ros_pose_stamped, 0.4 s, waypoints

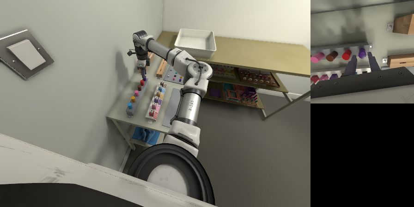R 795 254 97, 0 0 -100, 99 12 0, 33. Camera 242 20 543, 59 16 -79, 27 -96 0
pose: {position: {x: 0.7951, y: 0.2538, z: 0.0968}, orientation: {x: 0.662, y: 0.750, z: 0.000, w: 0.000}}
gripper: {position: 0.0330}

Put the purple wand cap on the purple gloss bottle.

pose: {position: {x: 0.7953, y: 0.2533, z: 0.0751}, orientation: {x: 0.662, y: 0.749, z: 0.000, w: 0.000}}
